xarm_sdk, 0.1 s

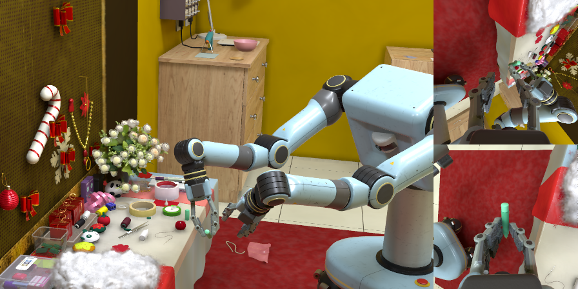R 755 -92 108, -4 41 -91, 83 -50 -26, 14. L 756 24 181, -9 -72 -69, 59 -60 55, 44. Camera 1718 1274 883, -56 -78 -30, -82 57 4
right.set_servo_cartesian([755.4, -91.9, 107.9, -164.1, -18.8, 53.5])
right.set_gripper_position(118)
left.set_servo_cartesian([755.7, 23.6, 180.7, 141.7, 28.3, 24.0])
left.set_gripper_position(360)

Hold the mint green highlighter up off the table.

right.set_servo_cartesian([751.6, -85.3, 106.3, -166.2, -21.3, 63.7])
right.set_gripper_position(0)
